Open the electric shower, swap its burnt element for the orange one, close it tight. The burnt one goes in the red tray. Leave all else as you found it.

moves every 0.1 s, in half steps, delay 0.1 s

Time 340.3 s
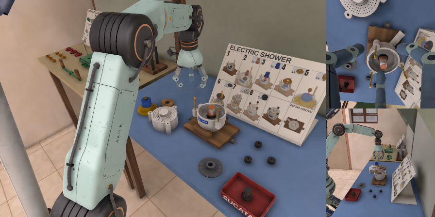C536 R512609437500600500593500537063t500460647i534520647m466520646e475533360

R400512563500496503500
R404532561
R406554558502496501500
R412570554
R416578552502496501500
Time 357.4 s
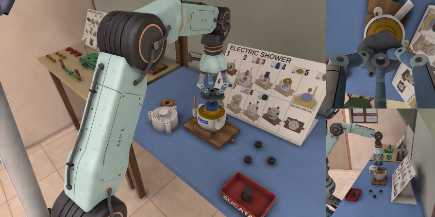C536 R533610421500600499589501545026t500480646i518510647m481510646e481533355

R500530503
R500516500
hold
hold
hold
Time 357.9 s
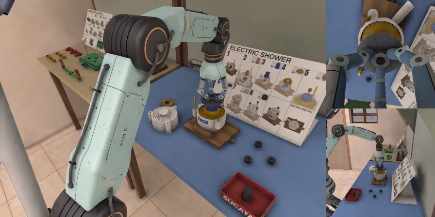C536 R533617423500600500589500545026t500480646i518510647m481510646e482534356

hold
R500502500
R500504500
R500506500
R500508500i484489491
R500510500
R500510500
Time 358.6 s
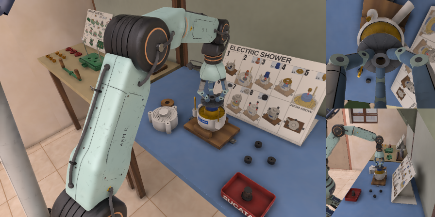C536 R533619423500600500589500545025t500480646i518510647m481510646e482535357

R500510500
R500510500
R500510500
R500508500
R500506500
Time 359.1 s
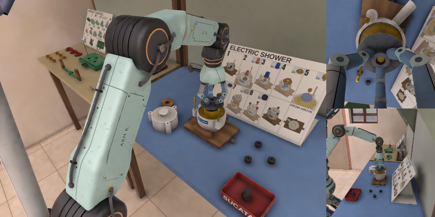C536 R533621423500600500589500545026t500480646i518510647m481510646e483535357

R500504500
R500504500
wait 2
R500502500t500507497i492495496m508495496
R500500500500498500500t500499500i499500500m501500500
Rt500498500i502501500m498501500
R500500500t500496500i503502500m497502500
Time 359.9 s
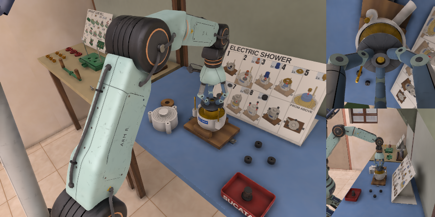C536 R533622423500600500589500546028t500478646i519510647m480511646e483535357

Rt500491500i509505500m492505500
hold
R500498500t500495500i505503500m496503500
R500488500t500494500i506504500m495503500
R500474500
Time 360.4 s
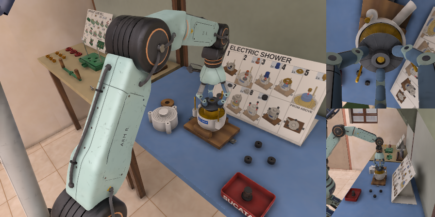C536 R533621423500600500589500546047t500469646i527515647m473516646e483535357

R497456500
R493446502
R478456508
R457472514
R431486524
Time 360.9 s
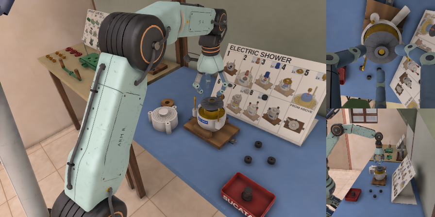C536 R530610424500600500589500546056t500465646i531518647m469518646e480533355

R413496530
R402502534
R397506534500502503500
R400524534
R402544534
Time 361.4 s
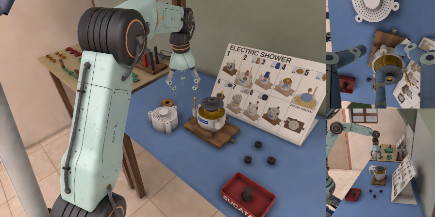C536 R505610433500600500589500545056t500464646i531518647m469518646e472530355

R411566530
R429580524
R453582516
R471578510
R486558504
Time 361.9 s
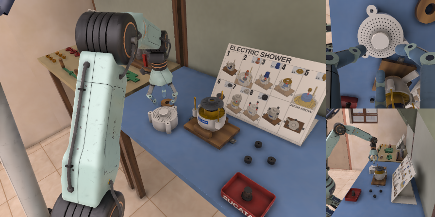C536 R486630440500600500589501545056t500464646i531518647m469518646e467533362

R496534502
R500514500
hold
hold
hold
R500508500
